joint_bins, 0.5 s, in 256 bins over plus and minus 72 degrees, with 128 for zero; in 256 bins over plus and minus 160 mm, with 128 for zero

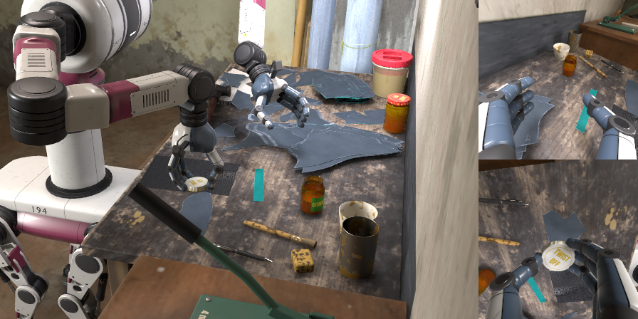R joints 103 65 91 122 83 87 59, 509 -288 103, 1 0 -100, -100 2 -1, 46, tips 0 -32 144, 23 21 145, 0 31 147, -23 23 146. L joints 132 25 36 115 151 -31 -130, 654 10 137, 59 -67 -45, -75 -66 0, 79, tips 0 49 145, 23 -48 147, 0 -47 147, -23 -48 147. Torso joints 104. Camera 883 -1345 771, -22 85 -48, 97 26 1

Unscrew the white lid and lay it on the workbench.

119 160 121 155 117 118 153 64 128 128 128 128 130 128 128 128 128 128 128 127 155 142 112 139 111 153 145 161 128 128 128 128 128 128 128 128 128 128 128 128 129
